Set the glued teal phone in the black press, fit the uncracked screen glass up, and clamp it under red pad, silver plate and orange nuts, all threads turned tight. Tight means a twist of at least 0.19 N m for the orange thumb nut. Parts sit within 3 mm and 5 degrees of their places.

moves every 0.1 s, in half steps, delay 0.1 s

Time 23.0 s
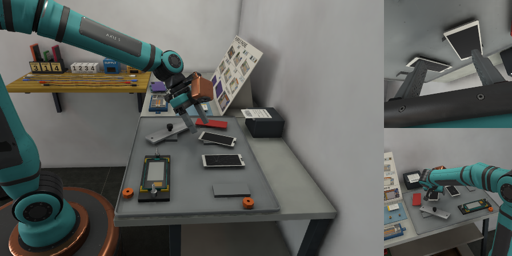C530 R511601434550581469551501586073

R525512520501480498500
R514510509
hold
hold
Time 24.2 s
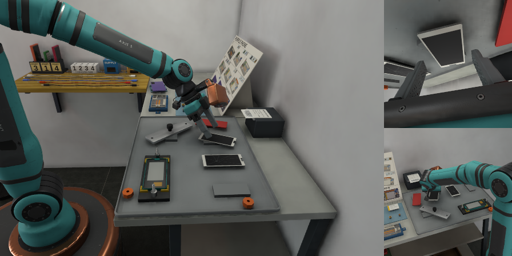C530 R522607438555581480534500594073

R523520488500498500500
R514514493
R507508498
hold
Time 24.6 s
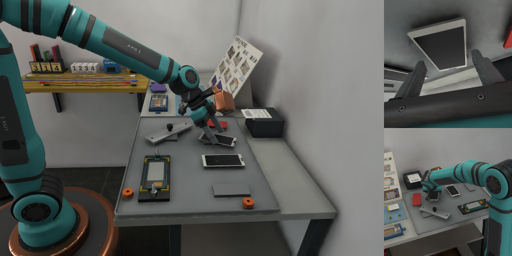C530 R527612436555581480534500594073

hold
hold
R498498499500500500496
hold
R498498499500500500496
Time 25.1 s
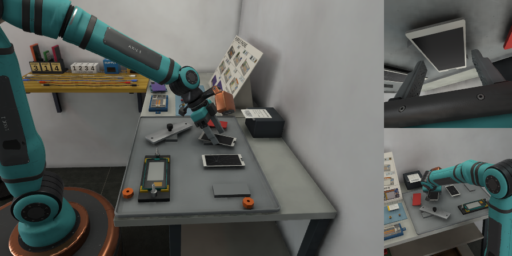C530 R528612436555581480534500594069

hold
R498496499500500500496
hold
R498498499500500500496
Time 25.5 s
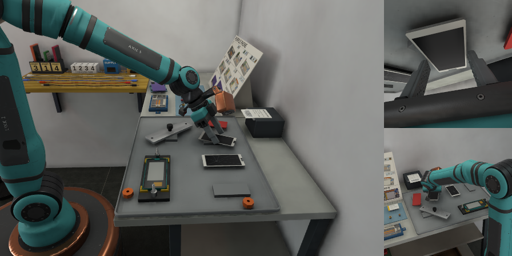C530 R528612436555581480534500594061

hold
R497498500500500500496
hold
R498496499
R494484495
R489472488500498500500
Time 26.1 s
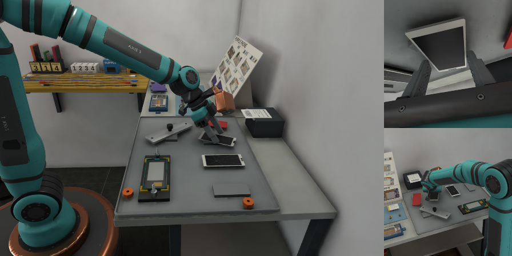C530 R528612436555581480534500594058

R473460476501486498500
R461458465501472498500
R455464458501460498500
R458470460500456500500
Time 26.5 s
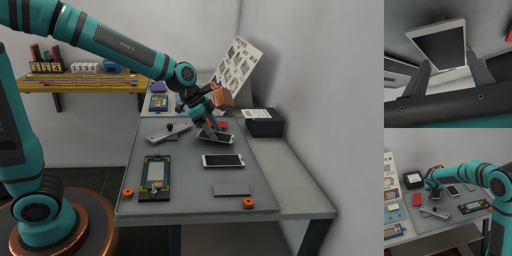C530 R525608433556581482530500596058

R461480463500454500500
R462482464500454500500
R459484461500454500500
R458484460500454500500
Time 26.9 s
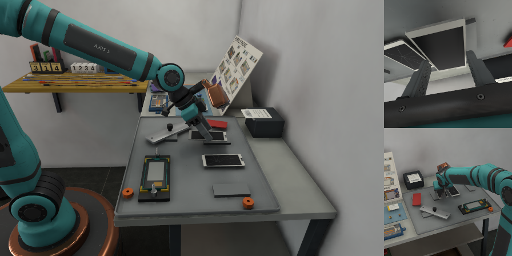C530 R517603426559581500500500600058

R456486459500454500500
R455490458500454500500
R455488458500454500500
R455490458500452500500
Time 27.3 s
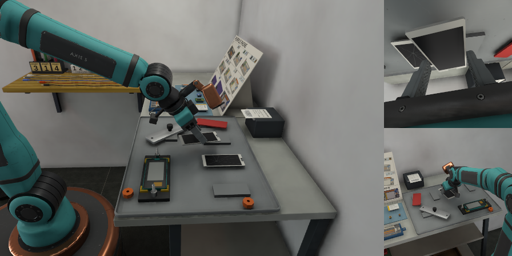C530 R511601419557581514476500597058

R453490459500452500500
R452492458498452499500
R453492456498452499500
R455494458500452500500
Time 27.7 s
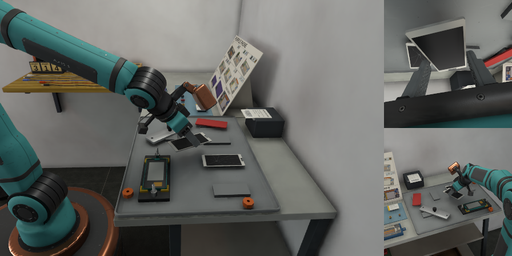C530 R503599412551581530450500586058

R455494458500454500500
R455496458499454502500
R455496458499454502500
R458498460499452502500
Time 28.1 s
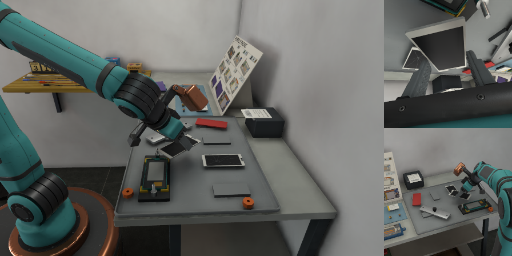C530 R494598404540580544425501566058

R461500463500452500500
R461500463500452500500
R464500465499454502500
R464502468500454503500
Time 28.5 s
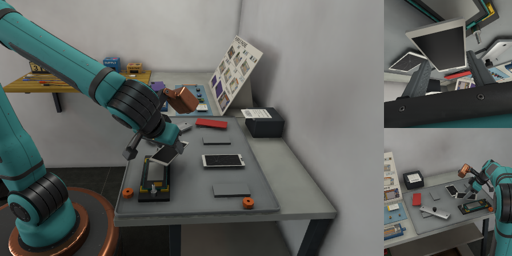C530 R488598398528580553411501545058

R467502471499454502500
R469504472499452502500
R470504473499456502500
R473506476499460502500
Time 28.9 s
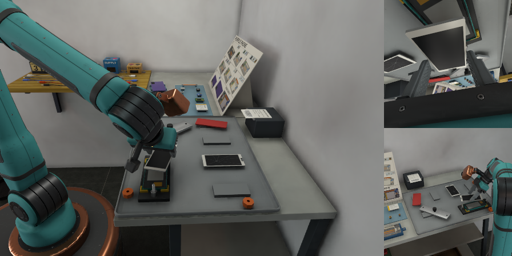C530 R481599391510581558401501515058

R480508481499470502500
R485508487499480502500
R491506495499490502500
hold
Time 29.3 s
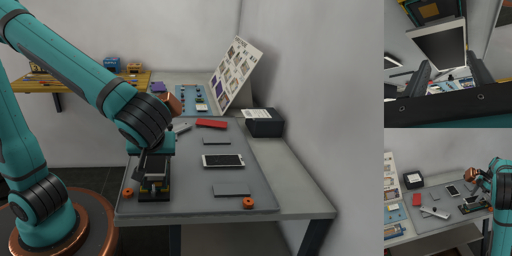C530 R478600388499581559400501496058

hold
hold
R500512500500498500500
R500526500
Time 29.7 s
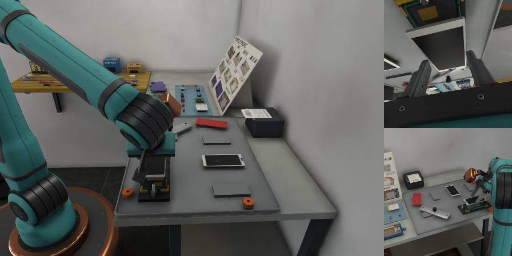C530 R477601387496581559400500493058

R500536500
R500534500
R497526500
R497520500
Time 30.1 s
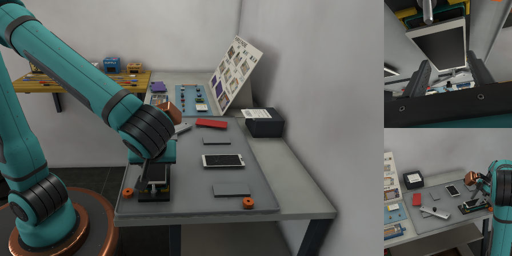C530 R477607387496581559400500493058

R497512500
R499506502
R500502500
hold
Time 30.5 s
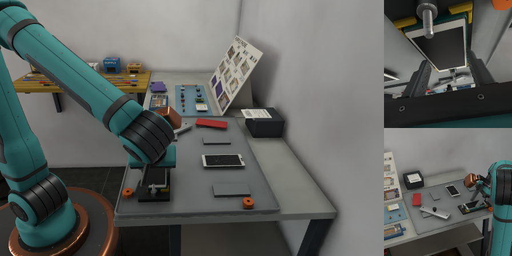C530 R477609387496581559400500493058

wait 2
R497498500
R496496502501500498500
hold
R499498502
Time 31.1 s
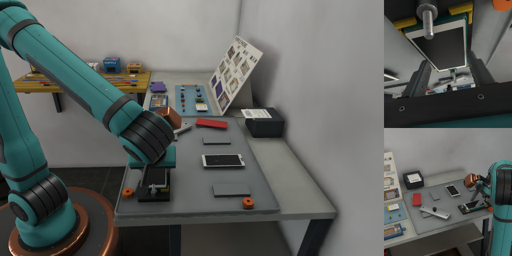C530 R477609387496581559400500493058

hold
hold
R497498500
hold
hold
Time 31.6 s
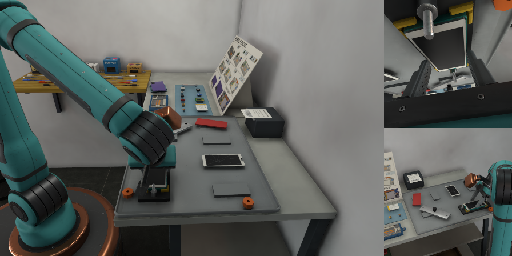C530 R477610387496581559400501493058

R499498502500500500510
hold
hold
hold
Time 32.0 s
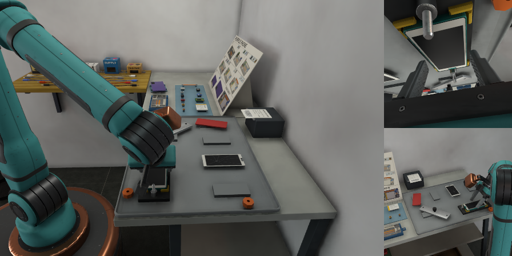C530 R477610388496581559400500493068

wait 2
R501484506
R504470517500504500500
R514456540500514500500
R520456563500528500500
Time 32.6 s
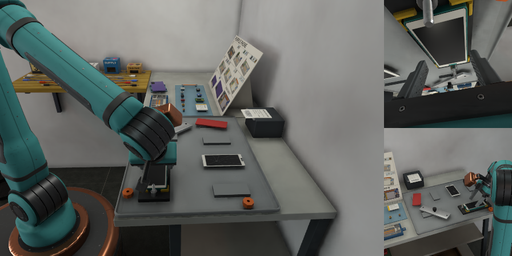C530 R478607389497581559400500494068

R526462573500538500500
R524472572501544498500
R525480567501548498500
R525486567501548498500
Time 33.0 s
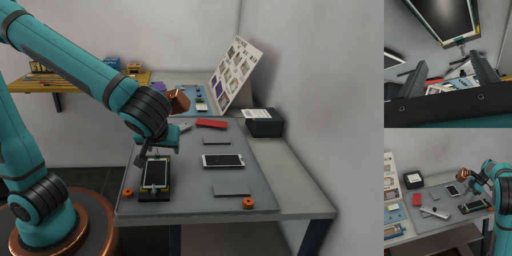C530 R483601401509581558401500516068

R525488570501548498500
R527490571501548498500
R527490574501548498500
R529492575501548498500
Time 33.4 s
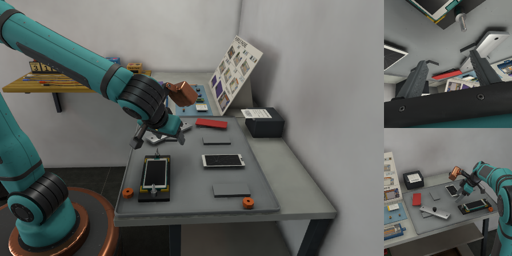C530 R488599413526581553410500544068

R530494577500548497500
R532496578500548497500
R531496579498548499500
R531498579500548500500
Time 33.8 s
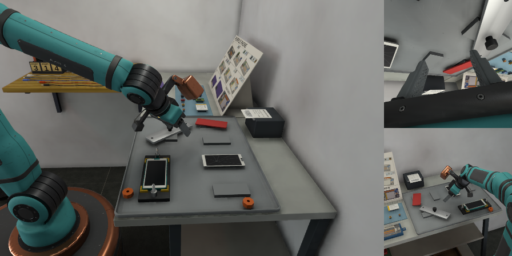C530 R493598426540581543426500567068

R532500578501548498500
R533500576501548498500
R530500574501546498500
R528500570501544498500
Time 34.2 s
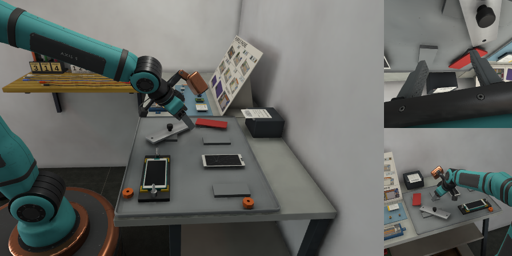C530 R498599438549581532446500584068

R526502566501544498500
R528504564501544498500
R526502563501546498500
R526504560501546498500
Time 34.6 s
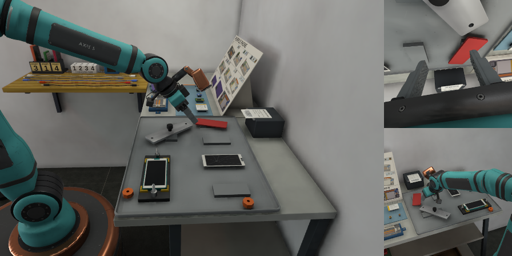C530 R504600452557581516473500596068

R524504556501548498500
R525506552500548500500
R523508547500546500500
R524510543500542500500
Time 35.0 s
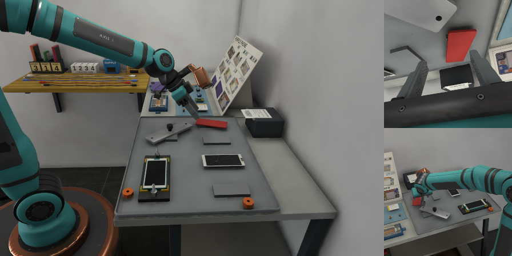C530 R509601462559580499502500600068

R519512534501534498500
R518510522501524498500
R510508510
R505502504500504500500
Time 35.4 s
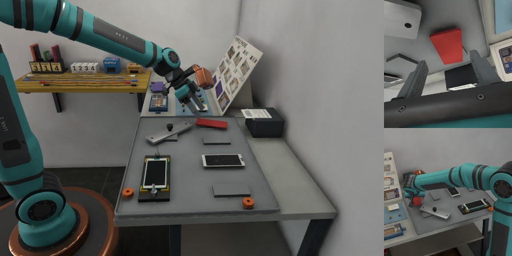C530 R512603467558580487521500598068

hold
hold
hold
R508504496
R519510495
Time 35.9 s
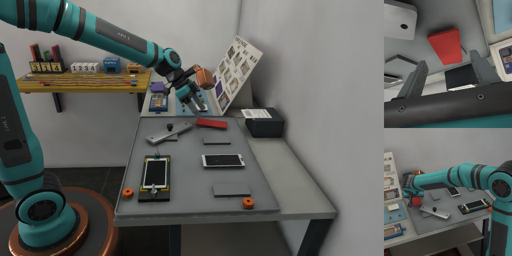C530 R513603468558580487522500598068

R536522491
R549528488
R547530487
R539528488
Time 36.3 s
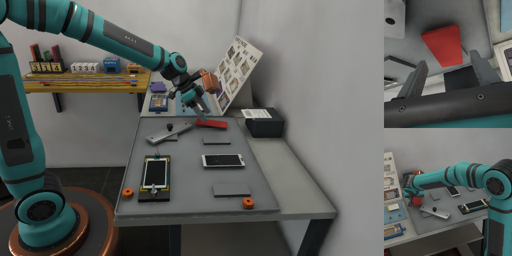C530 R519608466558580487522500598068

R524520493
R515514494
hold
R503502497
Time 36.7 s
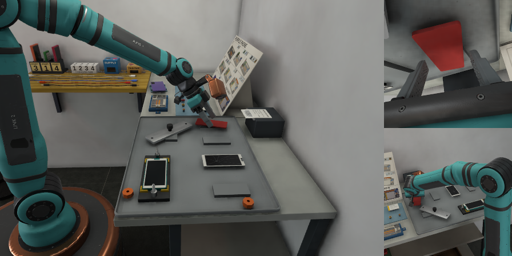C530 R524612465558580487522500598068

hold
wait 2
R498498499500500500496
hold
hold
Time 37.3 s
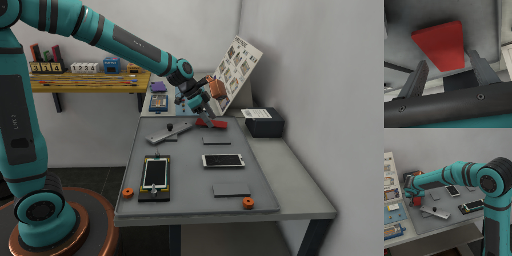C530 R524612465558580487522500598064

R498498499500500500496
hold
R498496499500500500496
hold
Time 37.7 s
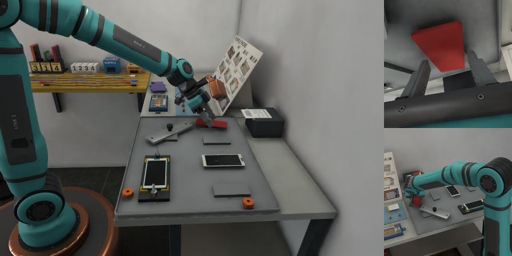C530 R524612465558580487522500598056

R498496499500500500496
hold
R498498499500500500496
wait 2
R498496499
R495484493500500500496
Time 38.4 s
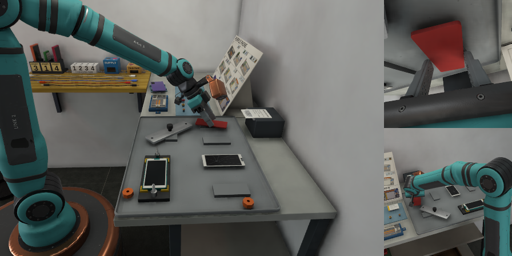C530 R524612465558580487522500598050

R490472481500504500500
R471458453500514500500
R456454425501526498500
R444456407500536500500
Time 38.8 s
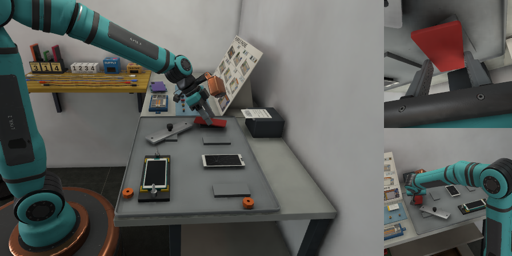C530 R522607461557580484526500597050

R443466402500542500500
R442474401499546502500
R440480396497548500500
R437482391497548500500
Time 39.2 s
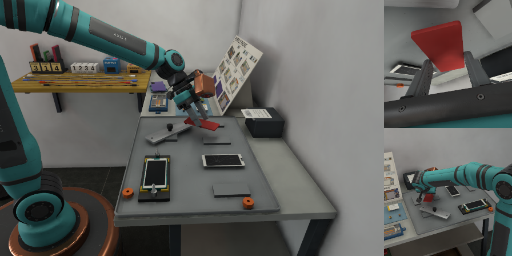C530 R513602446553580473546499589050

R435484387497550500500
R433486383500550500500
R430488383500550500500
R432490385500548500500
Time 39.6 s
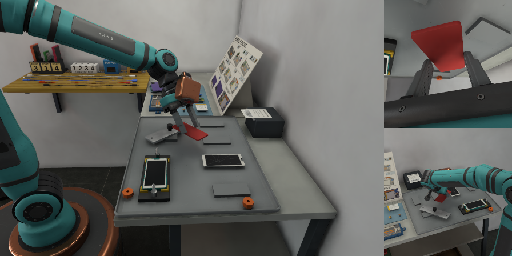C530 R501599424542580457572499569050

R433492386499548502500
R437496391499548502500
R440498396499548502500
R445500406499548502500
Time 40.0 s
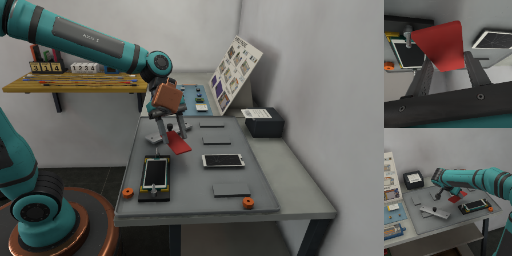C530 R489598405528581448589499546050

R449502414499548502500
R454504424497546500500
R461506434497542500500
R471508450497532500500
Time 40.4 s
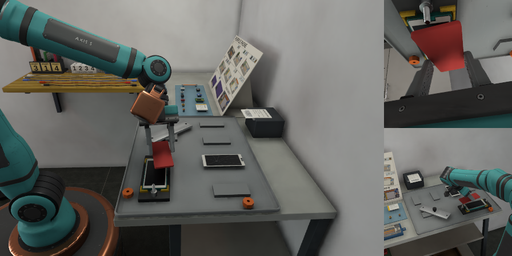C530 R481599390512581442598499519050

R481508466499520502500
R488506483499510502500
R494502492500504500500
hold
